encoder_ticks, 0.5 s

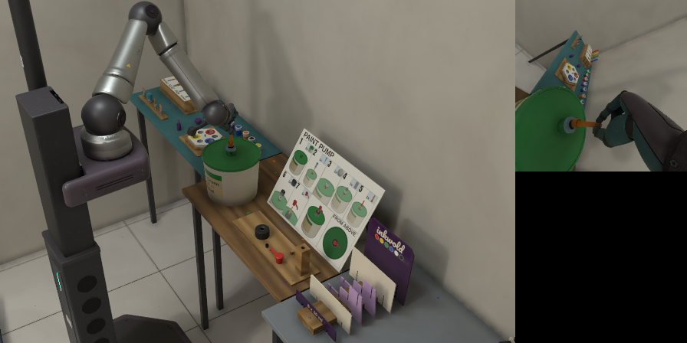R joints -39 63 -47 118 -46 -76 5, 534 111 269, 52 3 -85, 27 94 20, 0, tips 16 36 124, 16 55 125, 6 45 64, -10 42 58, -21 41 52. Torso joints 869. Base. Camera -455 -1517 1439, 46 68 -58, 83 -56 0
1599,2764,1512,3389,1521,1185,2100,0,16,36,124,16,55,125,6,45,64,-10,42,58,-21,41,52,869,0,0,2048

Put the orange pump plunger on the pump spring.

1605,2773,1516,3387,1525,1180,2094,0,15,41,122,17,48,123,6,45,64,-10,42,57,-21,41,52,869,0,0,2048
